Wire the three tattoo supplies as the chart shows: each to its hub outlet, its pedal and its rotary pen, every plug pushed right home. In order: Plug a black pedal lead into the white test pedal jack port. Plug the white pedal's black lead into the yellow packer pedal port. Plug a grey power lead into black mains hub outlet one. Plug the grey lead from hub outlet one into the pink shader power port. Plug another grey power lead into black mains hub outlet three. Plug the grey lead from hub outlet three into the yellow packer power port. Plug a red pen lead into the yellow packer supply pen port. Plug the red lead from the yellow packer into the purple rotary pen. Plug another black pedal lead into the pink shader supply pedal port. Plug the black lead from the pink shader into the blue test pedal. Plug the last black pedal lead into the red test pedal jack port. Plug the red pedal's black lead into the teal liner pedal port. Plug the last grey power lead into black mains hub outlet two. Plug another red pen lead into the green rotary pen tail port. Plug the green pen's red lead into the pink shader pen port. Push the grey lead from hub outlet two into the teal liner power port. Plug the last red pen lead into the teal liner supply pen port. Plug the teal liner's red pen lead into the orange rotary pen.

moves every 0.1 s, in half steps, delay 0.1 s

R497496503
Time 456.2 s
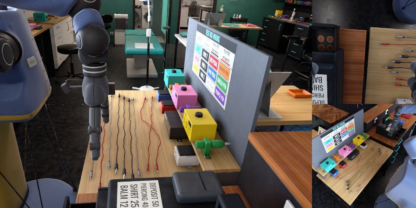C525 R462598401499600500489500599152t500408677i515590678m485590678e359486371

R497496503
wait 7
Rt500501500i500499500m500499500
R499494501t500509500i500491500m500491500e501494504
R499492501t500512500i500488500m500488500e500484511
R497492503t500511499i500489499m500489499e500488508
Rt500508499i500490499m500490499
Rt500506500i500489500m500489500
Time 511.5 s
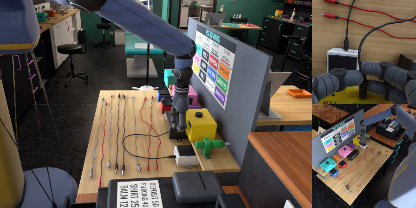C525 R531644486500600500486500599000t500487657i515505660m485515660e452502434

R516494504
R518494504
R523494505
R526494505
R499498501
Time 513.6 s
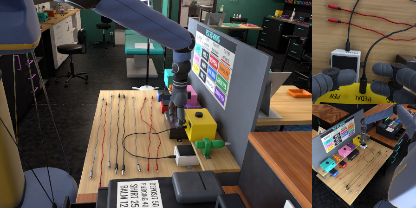C525 R523632485501600500489500599021t500477658i515521660m485521660e444498425

R429480470501534501500
R430496466500540503500
R430500466500540503500
R430498466501540501500
R427498466501540501500
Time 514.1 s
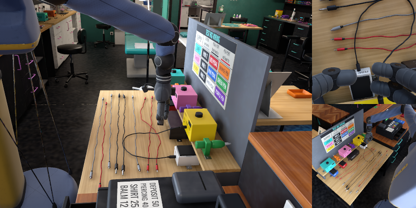C525 R507629477501600500521500598021t500478658i515521660m485521660e429498411

R427498466500540500500
R429498467500538500500
R430496466501538501500
R430498466501540501500
R430500466500540503500
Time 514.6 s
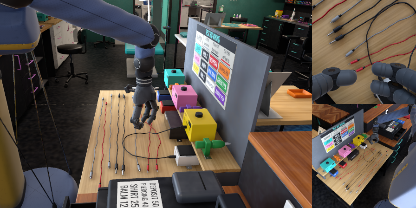C525 R487629466501600500558499581021t500478658i515521660m485521660e412499400

R429498467501540501500
R429496467501540501500
R429498464500538500500
R430500466500538500500
R430502466501540501500
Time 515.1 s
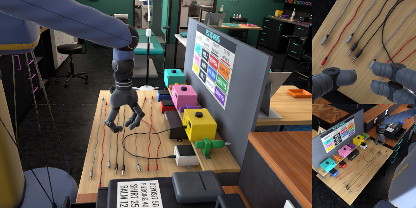C525 R468630456501600500583499555021t500478658i515521660m485521660e394498391

R427510466501540501500
R427520466500538500500
R429538467500536500500
R433556469501534501500
R442572474501526501500
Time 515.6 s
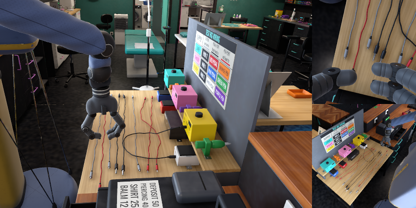C525 R450639447500600500597500523021t500478658i515521660m485521660e379496386

R454578478500518500500
R466568484500512500500
R476548490501508499500
R484522496
Re486518497
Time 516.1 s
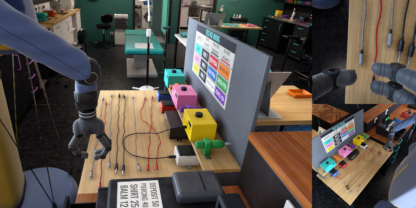C525 R442654442500600500599500512021t500478658i515521660m485521660e380497387

Re487518499
Re490518499
Re491518497
R499498501
R500498503
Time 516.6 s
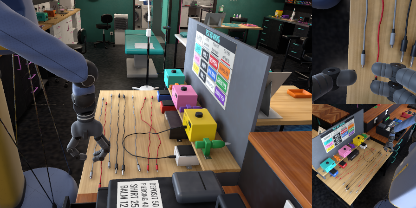C525 R442654442501600501599499512021t500478658i515521660m485521660e380497387

R500498503
Re493518499
Re491518497
Re491518497
Re491518497
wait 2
R496514504t500501500i500499500m500499500
R494534509t500504499i500497499m500497499
